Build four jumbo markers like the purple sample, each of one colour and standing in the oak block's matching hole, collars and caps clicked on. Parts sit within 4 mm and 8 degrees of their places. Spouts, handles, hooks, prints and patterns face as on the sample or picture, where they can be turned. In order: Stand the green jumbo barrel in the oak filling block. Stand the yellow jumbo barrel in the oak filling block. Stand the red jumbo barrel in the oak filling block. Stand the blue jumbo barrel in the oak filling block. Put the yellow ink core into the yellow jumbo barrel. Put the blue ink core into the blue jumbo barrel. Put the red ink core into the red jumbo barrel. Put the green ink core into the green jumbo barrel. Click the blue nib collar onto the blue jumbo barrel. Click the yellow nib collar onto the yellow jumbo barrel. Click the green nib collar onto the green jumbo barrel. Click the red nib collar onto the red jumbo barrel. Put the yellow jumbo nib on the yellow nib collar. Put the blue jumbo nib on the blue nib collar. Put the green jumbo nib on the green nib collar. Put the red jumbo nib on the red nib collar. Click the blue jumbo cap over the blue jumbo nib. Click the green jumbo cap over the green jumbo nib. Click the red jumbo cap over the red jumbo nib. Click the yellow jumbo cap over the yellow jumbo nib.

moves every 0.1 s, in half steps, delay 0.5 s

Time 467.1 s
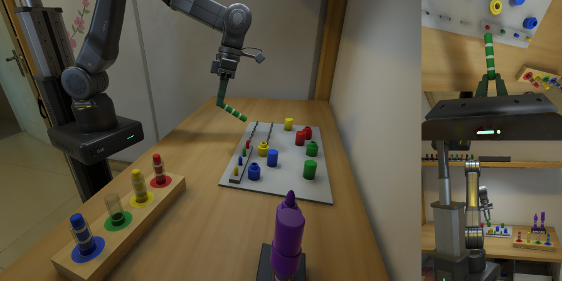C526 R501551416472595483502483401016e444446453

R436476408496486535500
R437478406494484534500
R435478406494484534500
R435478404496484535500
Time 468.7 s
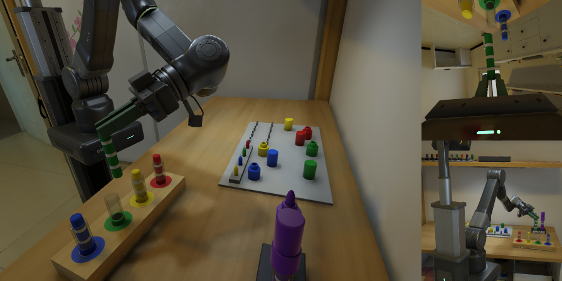C526 R449536337420537453550499413016e444458416

R499504502
hold
hold
hold
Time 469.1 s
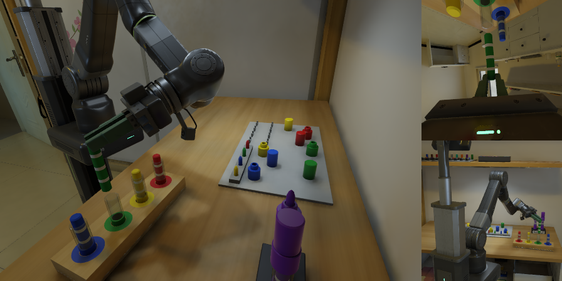C526 R447539334420535452551499414016e445461412

hold
hold
R499500504
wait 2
R499498502
hold
R499500502
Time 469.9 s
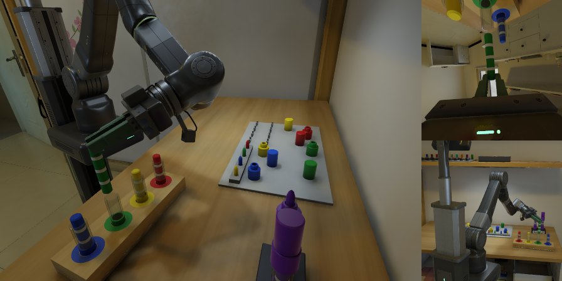C526 R447540334420535452551500414016e445462412

R502508501
R504516500501500503500
R504524501
R499532502
R497544501
R497554501
